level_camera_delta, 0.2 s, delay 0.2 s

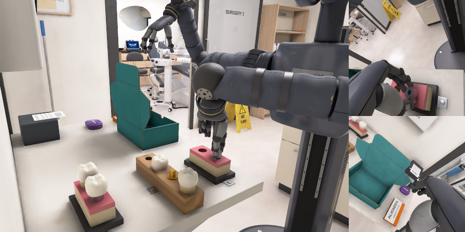R -56 42 1014, 0 100 0, -79 0 -61, 96, tips 15 -12 123, 21 106 124, 4 106 125, -13 107 122, -28 104 102. L 116 272 586, 0 100 1, -28 1 -96, 15, tips 15 -31 124, 24 -63 126, 6 -60 124, -10 -42 56, -22 -42 51. Camera 346, 1 30 95, 100 -2 0

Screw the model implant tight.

R501500500500500500500 L502499500499538501487t500500500i500500500m500500500r500500500l501500501
